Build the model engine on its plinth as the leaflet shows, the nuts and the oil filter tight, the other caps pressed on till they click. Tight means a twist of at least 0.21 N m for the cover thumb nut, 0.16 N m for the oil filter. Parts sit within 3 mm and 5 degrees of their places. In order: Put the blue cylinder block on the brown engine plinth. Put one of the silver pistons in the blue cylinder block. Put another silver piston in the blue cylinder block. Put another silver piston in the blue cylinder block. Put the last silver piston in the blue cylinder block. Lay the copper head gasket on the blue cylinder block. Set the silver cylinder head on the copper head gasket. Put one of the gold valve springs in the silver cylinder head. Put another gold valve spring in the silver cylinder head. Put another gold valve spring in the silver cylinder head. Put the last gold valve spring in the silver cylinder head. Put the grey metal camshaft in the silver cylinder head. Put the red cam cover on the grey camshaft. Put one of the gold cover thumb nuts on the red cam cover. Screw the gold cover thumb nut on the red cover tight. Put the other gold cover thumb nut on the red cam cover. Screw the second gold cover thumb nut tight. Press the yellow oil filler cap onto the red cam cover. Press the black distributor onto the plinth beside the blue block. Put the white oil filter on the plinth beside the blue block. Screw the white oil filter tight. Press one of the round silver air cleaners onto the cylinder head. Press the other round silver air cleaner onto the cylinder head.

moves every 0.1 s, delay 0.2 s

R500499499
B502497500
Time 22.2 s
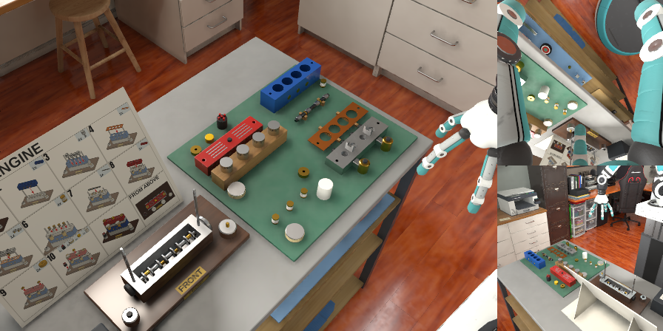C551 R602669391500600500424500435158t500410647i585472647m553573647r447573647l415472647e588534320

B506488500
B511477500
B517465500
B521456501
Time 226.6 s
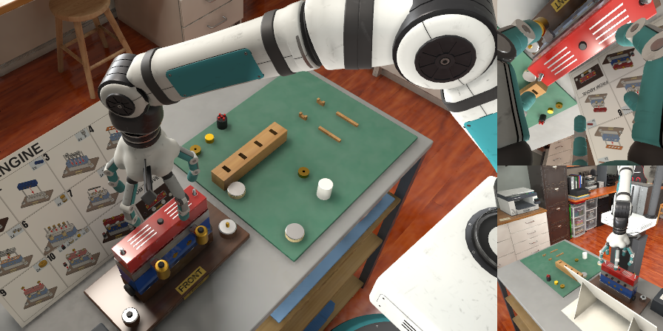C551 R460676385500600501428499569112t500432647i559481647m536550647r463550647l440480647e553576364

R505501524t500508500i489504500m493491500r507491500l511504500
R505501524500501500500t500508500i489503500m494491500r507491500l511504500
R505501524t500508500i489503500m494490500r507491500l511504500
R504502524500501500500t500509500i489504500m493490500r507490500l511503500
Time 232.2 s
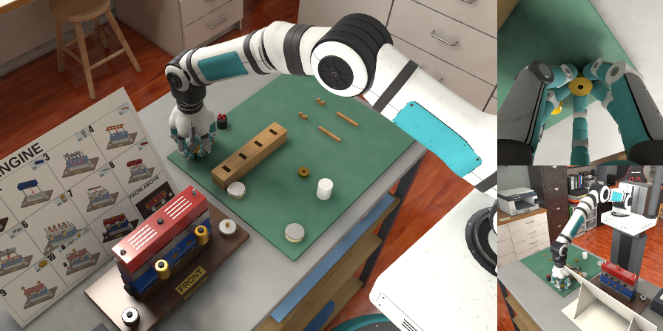C551 R468730452500600501434499575024t500480647i519494648m512516647r488517648l482494647e540615401

Rt500515492i480507487m488484488r512483488l519506488
hold
hold
R502488500i482507489
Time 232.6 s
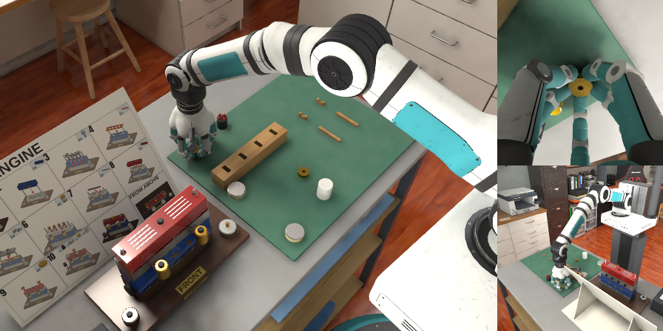C551 R468730452500600501434500575021t500482646i517494646m511515646r489516646l483495646e540615401

R502477500
R501462500
R501452499
R500444495500496500500
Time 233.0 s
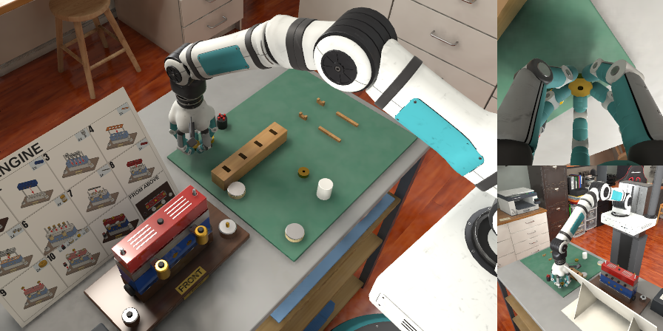C551 R468718452500600501434499575021t500482646i517494646m511515646r489516646l483495646e542610400

R499442490499490500500
R497446481499480500500
R495454473500470499500
R493463468500465499500
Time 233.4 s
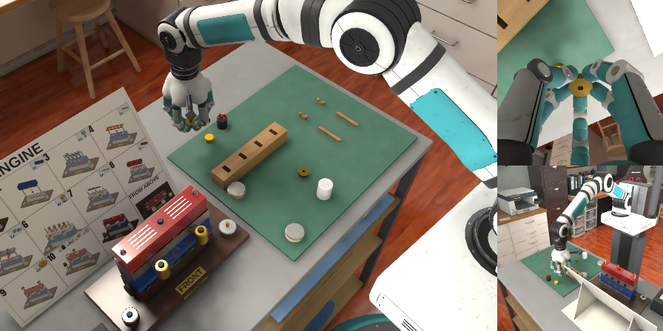C551 R467695446499600500419499559021t500482646i517494646m511515646r489516646l483495646e546597394

R493471467500464500500
R494477468500464500500
R494480468500464500500i482508489m489485490l518504489
R494483467499464500500
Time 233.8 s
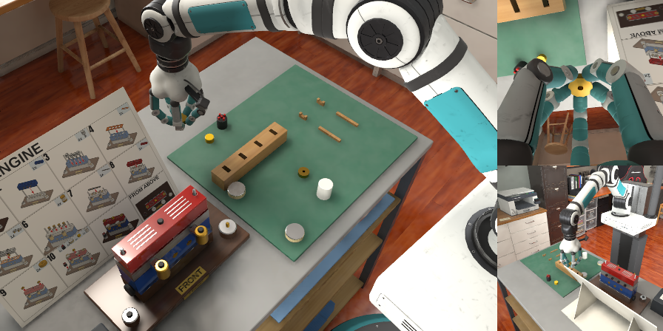C551 R463684432500600501400500508021t500482646i517494646m511515646r489516646l483495646e548589386

R494485467499464499500
R493486468500464500500
R493488467500464500500
R494490467500464500500
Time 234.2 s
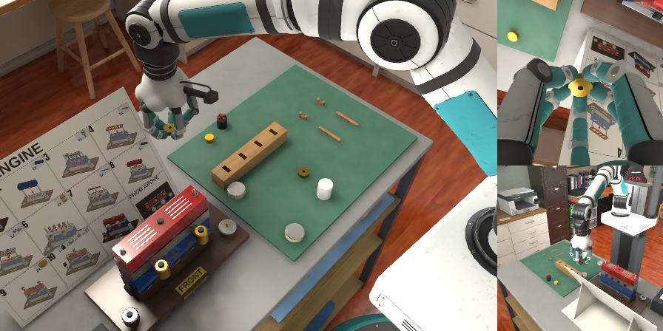C551 R460678420500600500408500462021t500482646i517494646m511515646r488516646l483495646e549584379

R494491468500464500500
R493491468499464500500
R494493468499464500500
R494494468500464500500
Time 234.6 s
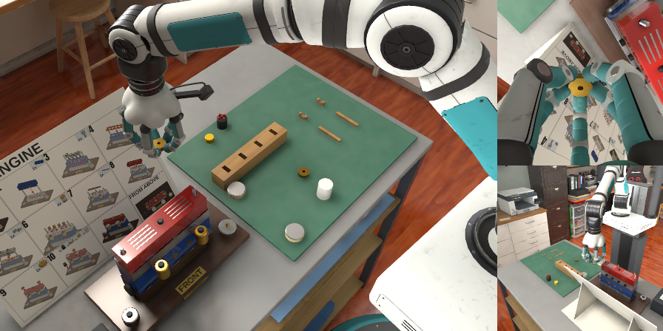C551 R456674404500600500447500415021t500482646i517494646m511515646r488516646l483494646e549582373

R494495467500464500500
R494495467500464500500
R494496468500464500500
R494498468500464500500i483508490r512483488
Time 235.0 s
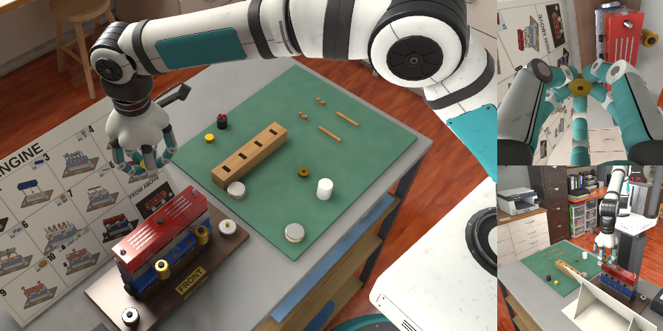C551 R453673390500600501498501400021t500482646i517494646m511515646r488516646l483494646e548581367

R493500467499464500500
R493501467499464500500
R494502468500464501500
R494504468500464501500
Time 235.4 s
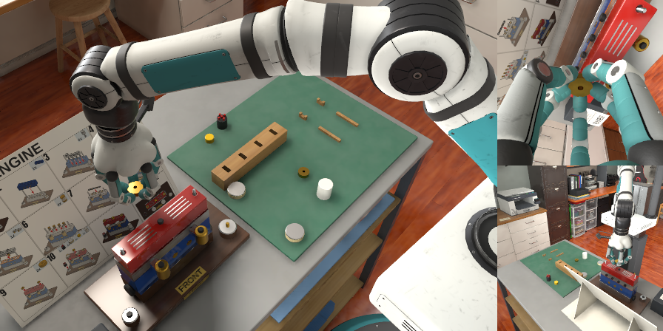C551 R449673376500600500550500414021t500482646i517494646m511515646r488516646l483494646e546581362

R494506468500465500500
R494511470500467500500
R495515474499471500500
R498516483499480500500
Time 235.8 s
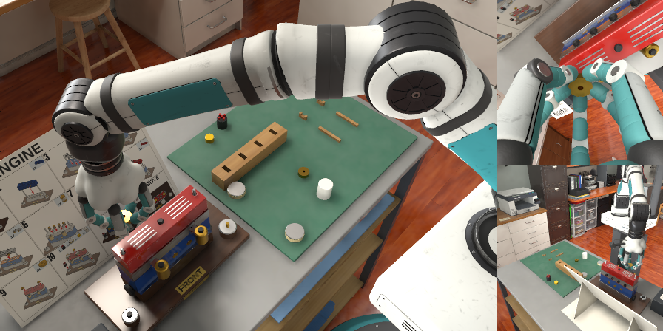C551 R446677364500600501583500445021t500482646i517494646m511515646r488516646l483494646e544583357

R500514491500490501500
R501507496500496501500
hold
hold
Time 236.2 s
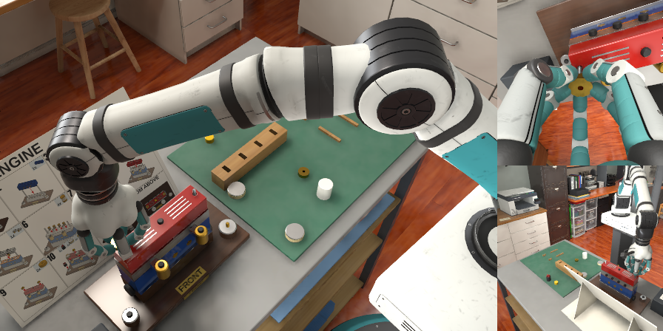C551 R445683359500600500593500463021t500482646i517494646m511515646r488516646l483494646e542586355

hold
R502500500
R502502501
R501503501t500514492m490484490l517505490
R501503501
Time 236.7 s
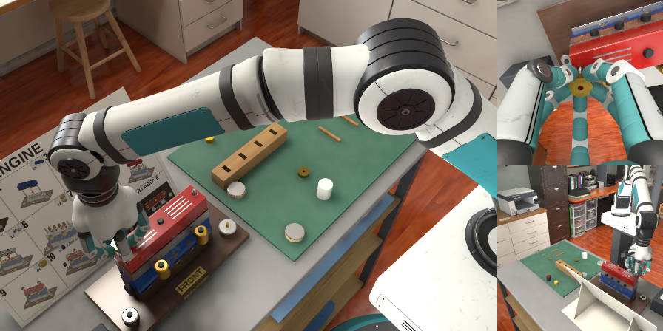C551 R445684359500600500593500462021t500482646i517494646m511515646r488516646l483494646e542586355

R501503500
R502503500
R502503500
R502503500
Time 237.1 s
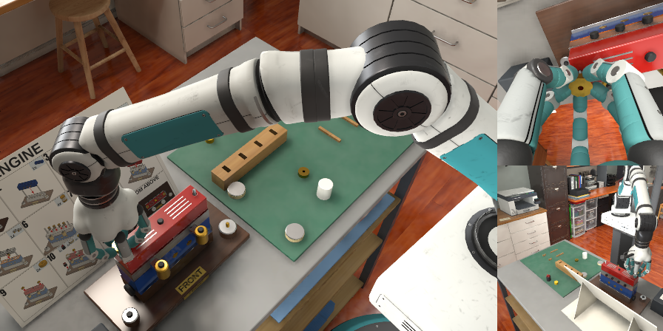C551 R445686359500600500593500462021t500482646i517494646m511515646r489516646l483495646e541587355

R502504500
R501503500
R501503500
R502503500
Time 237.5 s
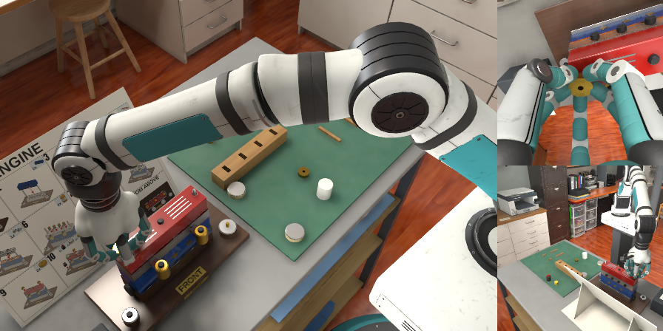C551 R445688359500600500593500462021t500482646i517494646m511515646r489516646l483495646e540587355

R502502500
hold
hold
R502500500500522500500t500511494i487508492m492487492r511486490l514502493
R502500500500544500500t500508496i490507495m494490495r509489493l511501495
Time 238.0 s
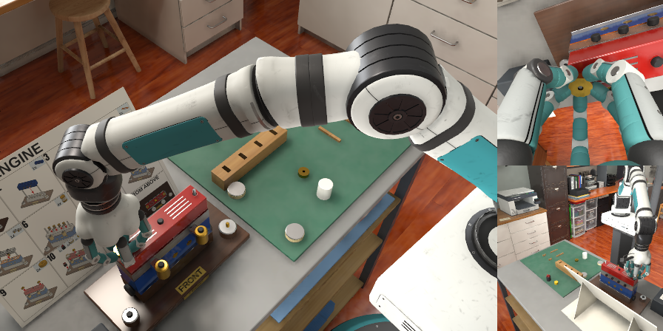C551 R445689359500600500593500462021t500482646i517494646m511515646r488516646l483495646e540588355

R502500500500552500500t500507496i492507495m495492495r508490493l509501496
R502500500500552500500t500507497i493506496m495493496r507491494l508501497
R502500500500552500500t500506497i493506496m496494496r506492495l507500497
R502500500500553500500i494506496l506500497
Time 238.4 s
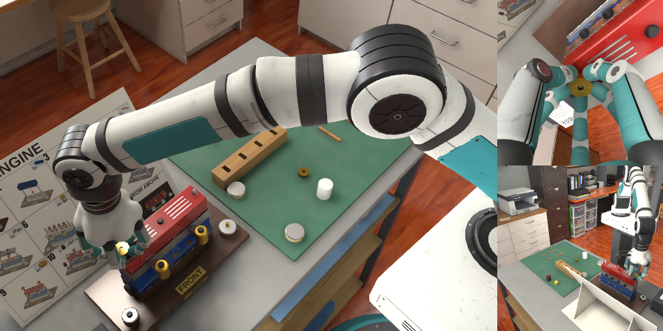C551 R445689359500600500555500416022t500482646i518494647m512515646r489516646l483494646e540588355

R502500500500553500500i494505497m496494497r505492495
R502500500500552500500t500505498
R502500500500552500500i494504497m496495498r505493496l505500498
R501500500500553500500
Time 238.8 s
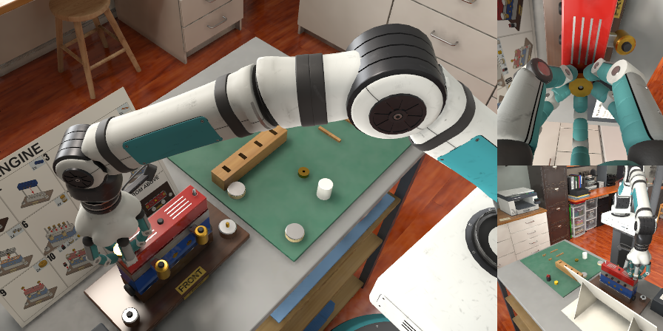C551 R445689359500600500471500404023t500482646i519495647m512516646r489517646l483494646e540588355

R501500500500553500500
R501500500500552500500
R501500500500552500500i495505497m496495497r504493496
R501500500500553501500
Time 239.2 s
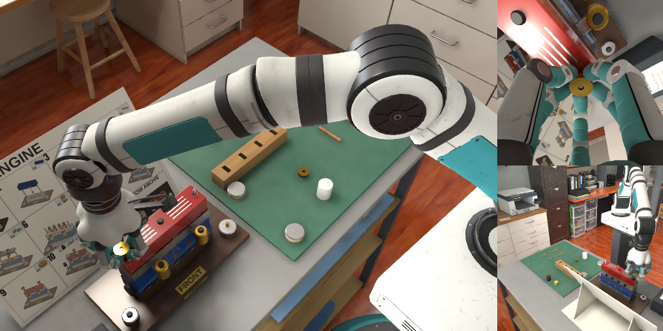C551 R445689359500600500412500453023t500481647i519494647m512516647r489517646l482494646e540588355

R501500500500553501500
R501499500500552500500
R501499500500552500500
R501500500500553501500
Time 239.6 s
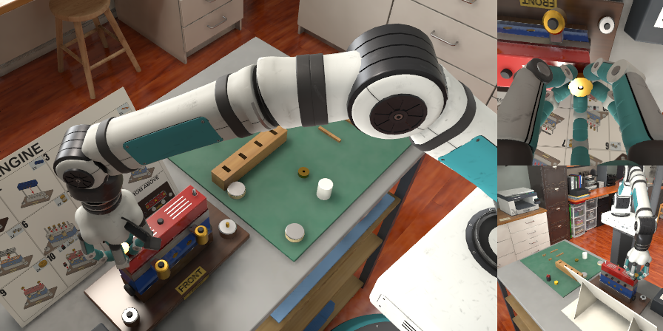C551 R445689359500600500404500529023t500481647i519494647m512516646r488516646l482494646e540588355

R501499500500553501500
R501499500500552500500
R501499501500552500500
R501499501500552501500
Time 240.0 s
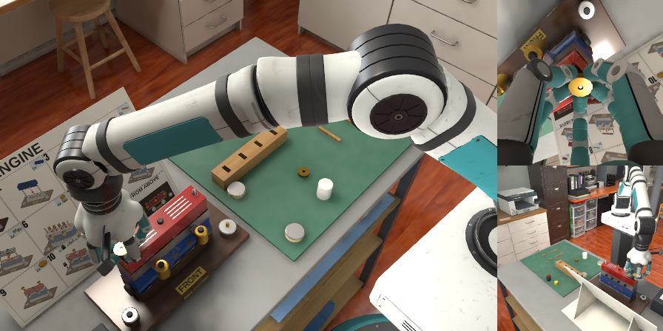C551 R445689359500600500452500588023t500481647i519494647m512516646r488516646l482494646e540588355

R501499501500552501500
R501499501500552500500
R501499501500553500500t500505497i495504497r504495497l504501498
R501499501500553500500t500502499i498502499m499498499r502498499l502500499
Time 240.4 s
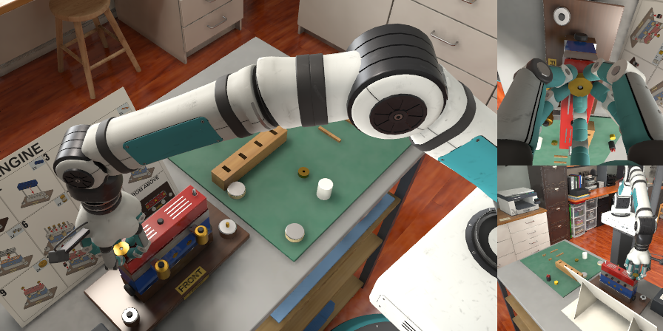C551 R445689359500600500528500596023t500481647i518494647m512516646r488516646l482494646e540588355

R502499501500552500500t500499500i501500500m501500500r501500500l501500500
R502499500501532500500r500501500l500499500
R501499500501492500500t500499500i501500500m501501500l499500500
R501499500500460500500i501500500r499501500
